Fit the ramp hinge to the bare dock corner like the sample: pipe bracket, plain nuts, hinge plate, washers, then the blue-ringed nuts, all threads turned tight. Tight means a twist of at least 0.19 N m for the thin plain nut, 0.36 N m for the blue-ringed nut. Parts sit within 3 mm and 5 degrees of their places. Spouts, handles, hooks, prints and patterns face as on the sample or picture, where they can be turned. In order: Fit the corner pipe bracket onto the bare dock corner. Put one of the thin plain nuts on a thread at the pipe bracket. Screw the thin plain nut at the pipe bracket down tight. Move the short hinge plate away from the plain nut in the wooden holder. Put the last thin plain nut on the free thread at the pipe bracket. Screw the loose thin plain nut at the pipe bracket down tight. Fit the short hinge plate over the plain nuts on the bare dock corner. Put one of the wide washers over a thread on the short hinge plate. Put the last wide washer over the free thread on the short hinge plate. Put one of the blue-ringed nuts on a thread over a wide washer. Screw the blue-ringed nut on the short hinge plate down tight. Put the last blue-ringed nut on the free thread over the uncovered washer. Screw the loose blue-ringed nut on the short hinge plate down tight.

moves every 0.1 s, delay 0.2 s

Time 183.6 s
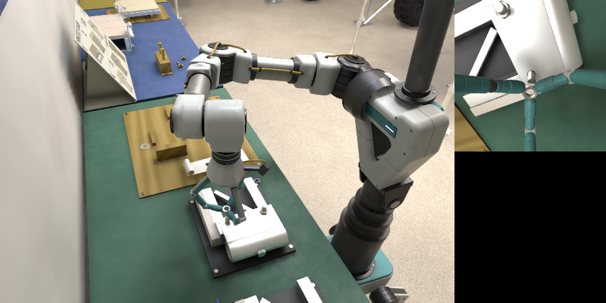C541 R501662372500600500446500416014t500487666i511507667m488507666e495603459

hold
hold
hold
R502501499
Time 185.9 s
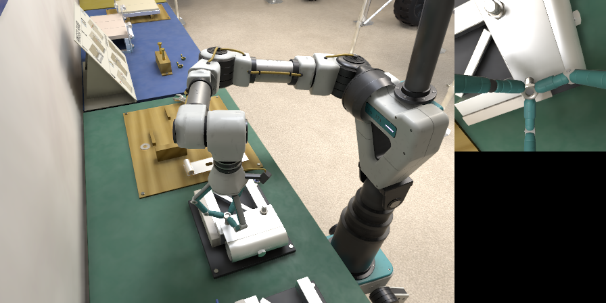C541 R501666371500600500444500417014t500487666i511506666m488507666e494605459

R501501500500544500500
R501501500500552500500
R502501500500555500500
R502501500500557500500
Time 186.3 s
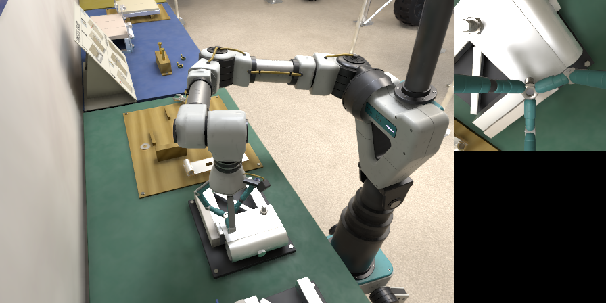C541 R501666371500600500413500452014t500487666i511506666m488507666e494604460

R502501500501558500500
R502501500500558500500
R502501500500558500500
R502501500500557500500
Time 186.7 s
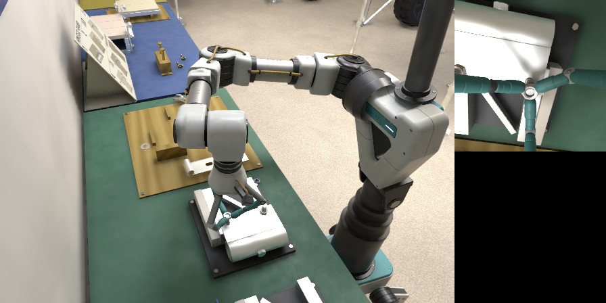C541 R501666371500600500402500518014t500487666i511507666m488507666e494604459

R502501500500557500500
R502501500500558500500
R502502500500558500500m507495497
R502501500500558500500
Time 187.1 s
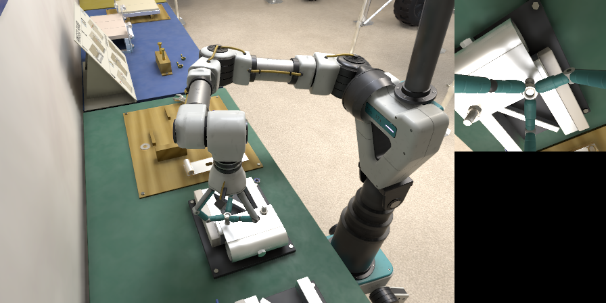C541 R501666372500600500436500577014t500487666i512506666m488507666e494603460

R502501500500558500500
R502501500500558500500
R502501499500557500500
R502501499500557500500
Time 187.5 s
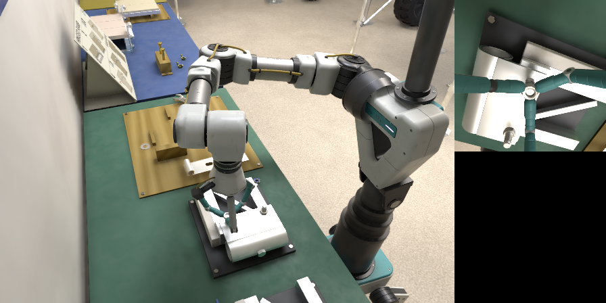C541 R501666372500600500500500600014t500486666i512506666m488507666e495603460

R502502499500558500500
R502501499500558500500
R502501499501558500500
R502501499501557500500
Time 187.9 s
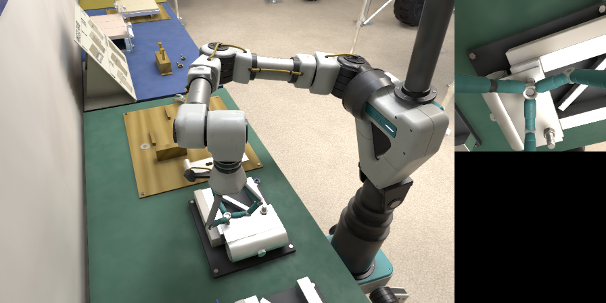C541 R501666372500600500564500577014t500486666i512506666m488507666e495602460

R502501499500558500500
R502501499500558500500
R502501499500558500500
R502501499500557500500
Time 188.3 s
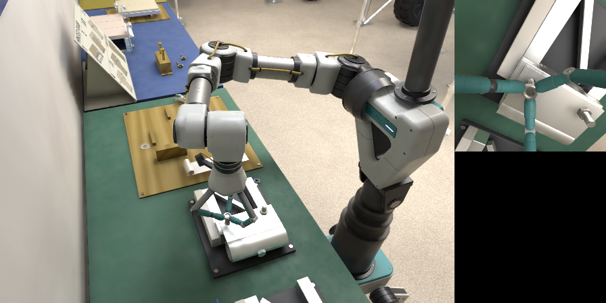C541 R501666372500600500598500518014t500486666i511506666m488507666e495601460

R501501499500557500500
R501501500500558500500
R501501499501558500500
R501501500501558500500
